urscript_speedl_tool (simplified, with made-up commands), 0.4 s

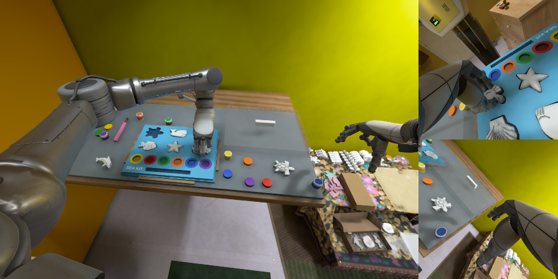R 443 444 381, 0 100 3, -23 -3 97, 104, tips 9 -9 133, 26 111 135, 6 112 135, -11 43 71. L -30 527 477, 0 100 -2, 0 2 100, 26, tips 15 -28 134, 26 -70 136, 7 -71 136, -11 -46 61. Base. Head 15 46. Camera 574, 0 71 70, 100 0 0

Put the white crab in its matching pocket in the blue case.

right: speedl(in_tool([-0.058, -0.084, 0.040, 0.00, 0.00, 0.00]), a=5)
right: rq_move(0)
right: set_thumb([0.000, 0.000, 0.000])
right: set_index([0.000, 0.000, 0.000])
right: set_middle([0.000, 0.000, 0.000])
right: set_ring([0.000, 0.000, 0.000])
left: speedl(in_tool([-0.007, -0.002, -0.039, 0.00, 0.00, -0.08]), a=5)
left: rq_move(154)
left: set_thumb([-0.003, 0.022, -0.001])
left: set_index([0.000, -0.025, 0.000])
left: set_middle([0.001, -0.024, 0.001])
left: set_ring([0.000, 0.002, 0.008])
set_base([0.000, 0.000, 0.000])
set_head([0.00, 0.00])
